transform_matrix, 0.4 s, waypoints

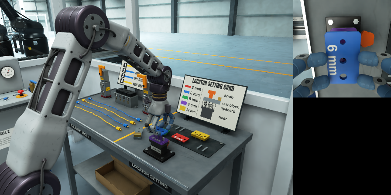R 828 50 118, 0 0 -100, 100 1 0, 39, tips 18 -26 132, 18 29 131, -18 29 131, -18 -26 131. Base. Camera 195 -536 588, 65 68 -34, 71 -70 -3
matrix: -0.011 1.000 -0.001 0.828 1.000 0.011 -0.002 0.050 -0.002 -0.001 -1.000 0.118; gripper: 0.039; thumb: 0.018 -0.026 0.132; index: 0.018 0.029 0.131; middle: -0.018 0.029 0.131; ring: -0.018 -0.026 0.131
base: 0.000 0.000 0.000

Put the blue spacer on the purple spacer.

matrix: -0.002 1.000 0.000 0.829 1.000 0.002 0.007 0.050 0.007 0.000 -1.000 0.112; gripper: 0.024; thumb: 0.018 -0.012 0.125; index: 0.018 0.009 0.123; middle: -0.018 0.009 0.122; ring: -0.018 -0.011 0.124
